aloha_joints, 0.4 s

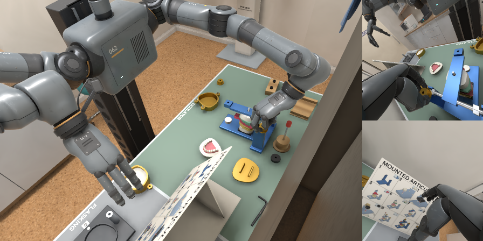R joints 44 131 -39 114 -67 53 -159, 468 -379 309, -1 0 -100, 98 -17 -1, 96, tips 17 -13 122, 29 106 123, 6 107 125, -18 107 121. L joints 85 25 -62 39 120 -96 -93, 639 41 142, 0 -5 -100, 59 81 -4, 16, tips 17 -30 123, 25 -62 125, 6 -63 125, -14 -43 56. Torso joints 660. Base. Camera 789 -471 766, -47 47 -75, 80 59 -14
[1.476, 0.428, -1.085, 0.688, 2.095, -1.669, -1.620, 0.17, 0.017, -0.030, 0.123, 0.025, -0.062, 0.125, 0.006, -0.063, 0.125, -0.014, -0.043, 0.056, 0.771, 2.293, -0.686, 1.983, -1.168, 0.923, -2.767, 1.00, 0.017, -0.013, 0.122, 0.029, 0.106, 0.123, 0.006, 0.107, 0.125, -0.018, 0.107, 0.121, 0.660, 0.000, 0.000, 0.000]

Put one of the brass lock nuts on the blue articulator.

[1.486, 0.401, -1.082, 0.643, 2.083, -1.698, -1.659, 0.01, 0.017, -0.046, 0.118, 0.025, -0.054, 0.122, 0.006, -0.054, 0.121, -0.014, -0.043, 0.056, 0.768, 2.289, -0.683, 1.980, -1.169, 0.926, -2.767, 1.00, 0.017, -0.013, 0.122, 0.029, 0.106, 0.124, 0.006, 0.107, 0.125, -0.018, 0.107, 0.121, 0.660, 0.000, 0.000, 0.000]
